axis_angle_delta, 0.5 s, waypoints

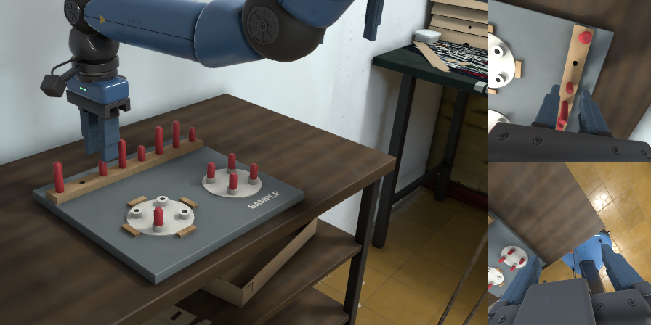R 526 84 239, 0 0 -100, 0 -100 0, 94. L 499 517 77, 0 0 -100, 86 50 0, 30. Base. Camera -366 613 493, 83 -33 -45, -34 -94 5

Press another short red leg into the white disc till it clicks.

right position: 0.0 0.0 0.0
left position: -0.1 0.0 -2.3
base: 0.0 0.0 0.0
